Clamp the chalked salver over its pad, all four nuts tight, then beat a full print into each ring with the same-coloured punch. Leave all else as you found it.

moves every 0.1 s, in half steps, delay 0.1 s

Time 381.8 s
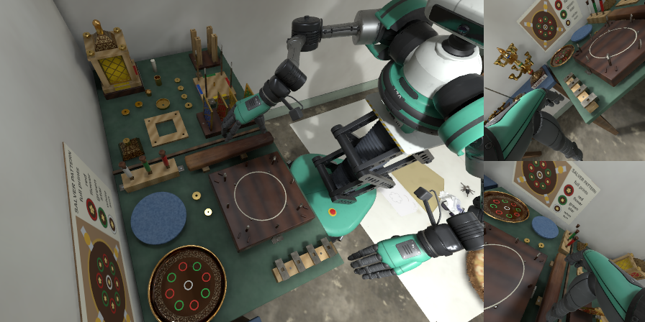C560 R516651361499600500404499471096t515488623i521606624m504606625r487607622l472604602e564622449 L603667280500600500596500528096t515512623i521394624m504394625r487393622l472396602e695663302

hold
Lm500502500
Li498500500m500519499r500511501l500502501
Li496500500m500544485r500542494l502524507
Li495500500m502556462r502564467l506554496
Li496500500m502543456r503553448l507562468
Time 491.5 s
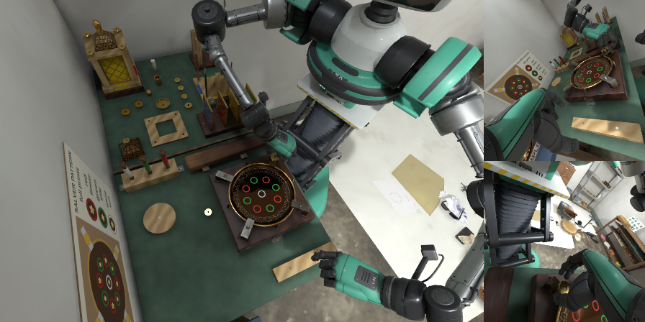C560 R547674361500600500599500490031t514520624i523565625m506565625r490543556l478542551e485609430 L568657269485598509584518449048t515496625i515411625m506456574r491460566l479461559e658616303

R442498498i500502500m500503500r500498502l500499502
R445500449r500499504l500499503
R478500417i500502500m500502500l501498506
R507500404i500501500m498491498r500499502e521504421
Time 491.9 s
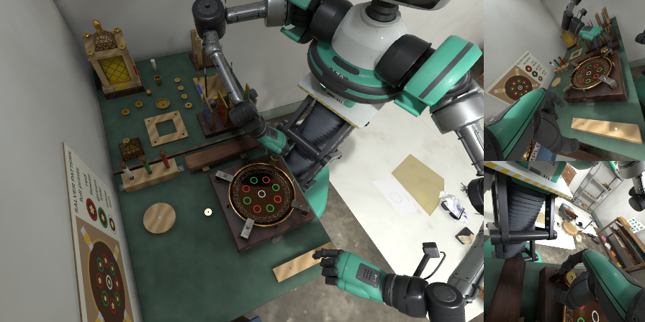C560 R540674362501600501600500491034t515524624i523568625m509578627r490542557l478541552e485609435 L568656270485598509584518449048t515496625i515411625m506456574r491460566l479461559e658616303

R536500434m497483496r500500502e517496440
R555502492i497489499m499494499r500500502e505492477
R550500554i500498500m499499500r500500503l500500502e490492526
R525498588t500500501m500502501r500500503e479490565
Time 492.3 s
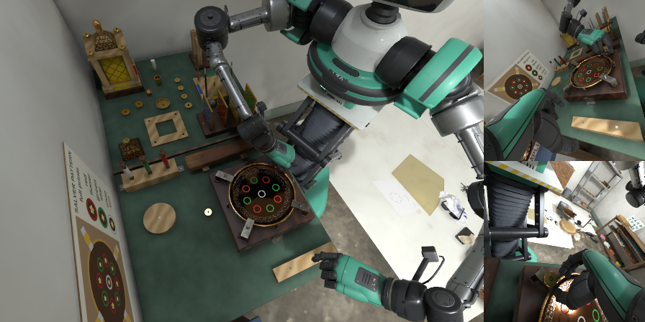C560 R547674351500600501600500490029t515524624i523568625m506567624r490542561l479539557e488609423 L568658269485598510584518449048t515496625i515411625m506456574r491460566l479461559e658616303

R485498586i501501500l500500502
R460500561t514511501i500501500r500500502
R441500500
R447500448t501502499
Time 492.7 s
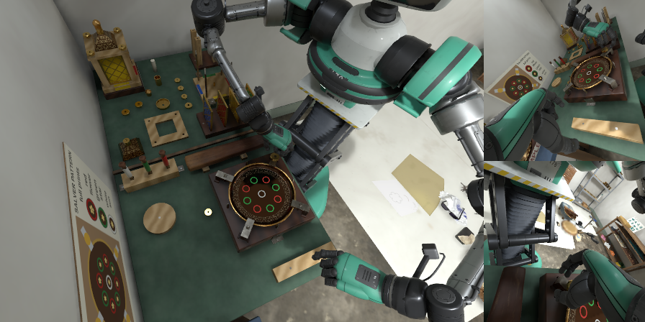C560 R543674365500600500599500490030t515524625i524569625m506569625r490541564l478539559e484608436 L568657270485598509584518449048t515496625i515411625m506456574r491460566l479461559e658616303

R479500416t499500500r500499501e515504431
R507500404m498490498e522500419
R535502438m498484497r500499501e516498442
R556502495i498490499m499496499e507500479
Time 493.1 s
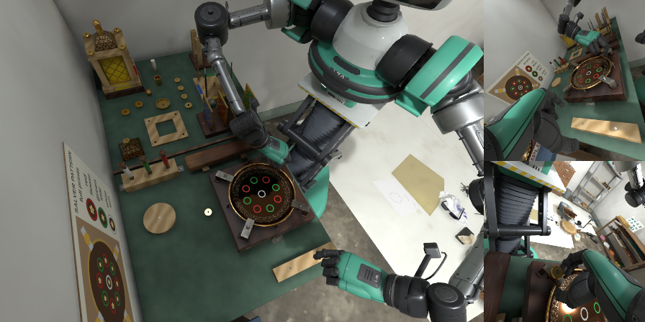C560 R541674350500600501600500490032t515525625i524573626m507570625r490540565l479539559e487609426 L569657270485598509584518449048t515496625i515411625m506456574r491460566l479461559e658616303

R550500554i500498500m499500500r500500501e490494526
R525496586e481490561
R485500586i500501500e480494576
R460500561t514511500e487496567
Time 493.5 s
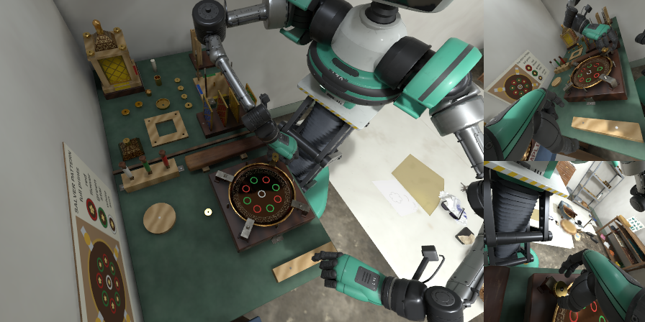C560 R548674357499600499599501490039t503515624i524568625m506568625r490540566l479539559e486608429 L568657269485598510584518449048t515496625i515411625m506456574r491460566l479461559e658617303

R441500500e497500522
R447500448t501502499e505502472
R479502416t499500500
R506500401t499499500m498491499
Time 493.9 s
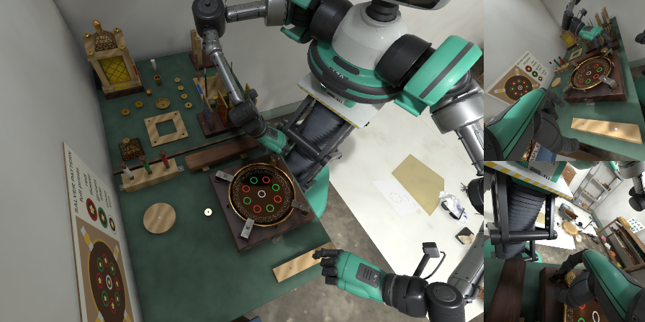C560 R539674360501600501600499491036t516525624i524570625m509583627r490540566l479539559e485608435 L569657271485598509584518449048t515496625i515411625m506456574r491460566l479461559e658616303

R535502436m498484497
R556502495i498490499m500496499
R550498554i500498500m500500499e492490527
R525496588m500502500e481484561
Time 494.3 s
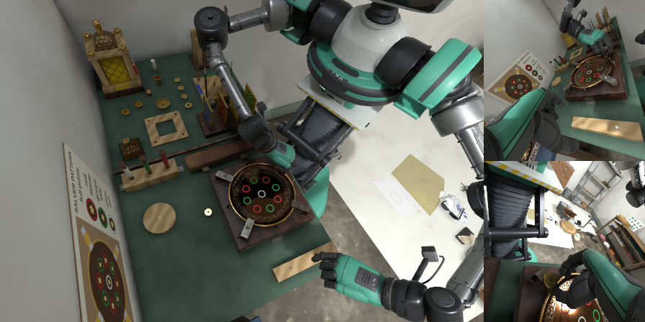C560 R547675351500600501599500490029t515524624i524568625m506567625r490540566l479539559e488609423 L568657269485598510584518449048t515496625i515411625m506456574r491460566l479461559e658617303

R485498586i500501500e480488576
R460500561t514511501m500501501e485498567
R440498498t506507500e497502522
R445502447t501502500e505502472
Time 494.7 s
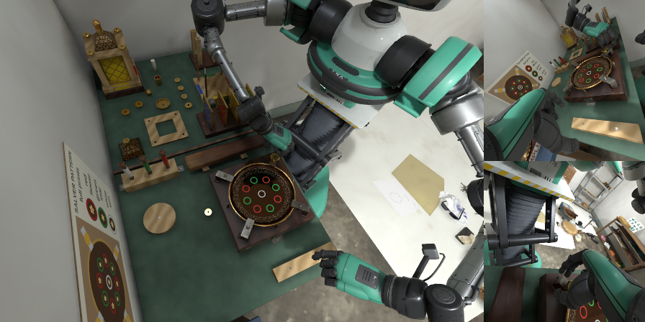C560 R543674365500600500599500490031t515524625i524569625m506569625r490540566l479539559e484607436 L568657270485598509584518449048t515496625i515411625m506456574r491460566l479461559e658616303

R480500416
R507502404m497490498
R535502438t499499500m497483497
R556502495i498490499m499495499
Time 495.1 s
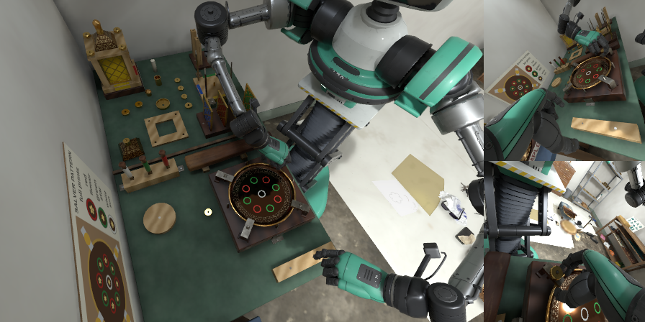C560 R541674350500600501600500490032t516525625i524573626m506571626r490540566l479539559e487608426 L569657270485598509584518449048t515496625i515411625m506456574r491460566l479461559e658617303

R550498554i500498500m500499500e492490527
R525496586m501502500e481486561
R486498584i500501500e480490576
R460502561t514511500e485498567
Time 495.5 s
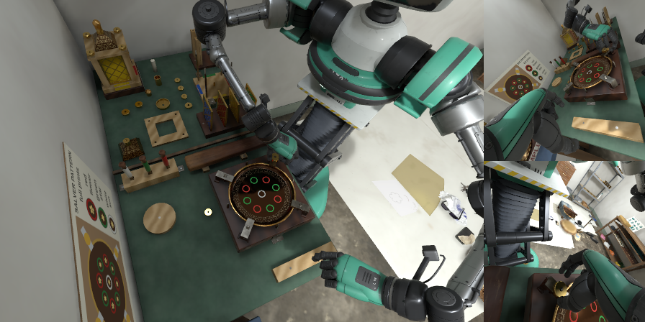C560 R548674360499600500599501490040t507514625i524568626m506568625r490540566l479539559e486607428 L568657269485598509584518449048t515496625i515411625m506456574r491460566l479461559e658616303

R440498498e497502522
R445500447t501502500e507506473
R480500416e515506433
R507502406m497490498e521506421
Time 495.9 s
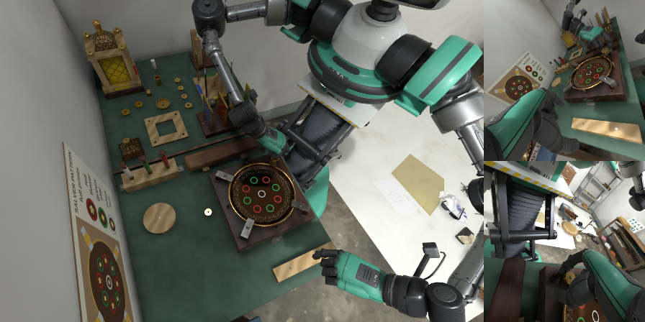C560 R539674359501600501600499491037t516525624i524570626m511584628r490540566l479539559e485607434 L569656270485598509584518449048t515496625i515411625m506456574r491460566l479461559e658616303

R535502438m497484497e516500442
R555500492t499500500i497490499m499495499e507496479
R551500552i499498499m499500500e490492526
R525496586e481490561
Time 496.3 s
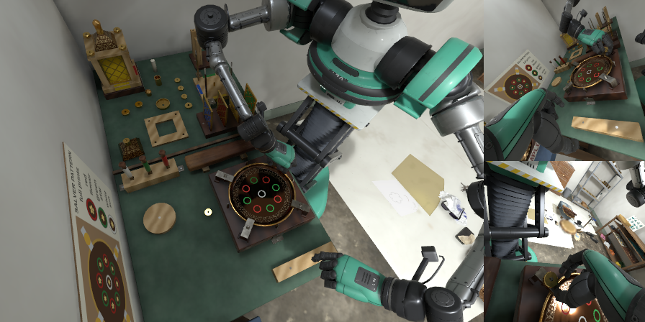C560 R546675350500600501599500490029t515524625i524569626m506567625r490540566l479539559e488608423 L568658269485598510584518449048t515496625i515411625m506456574r491460566l479461559e658616303

R485500586i501501500e480494577
R459500563t514509500e486498569
R441500500t509509499e495498523
R447500450t502502499
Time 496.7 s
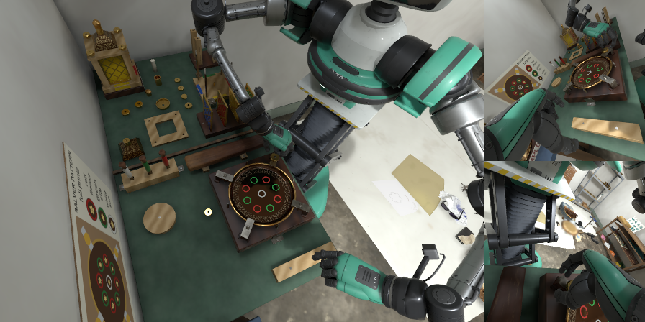C560 R543674365500600500599500490030t514524624i524569625m506569625r490540566l479539559e484607436 L568657270485598509584518449048t515496625i515411625m506456574r491460566l479461559e658616303

R486500431t501500500
R513498425m498495499
R517504447i499500500m496484497
Rm498491498
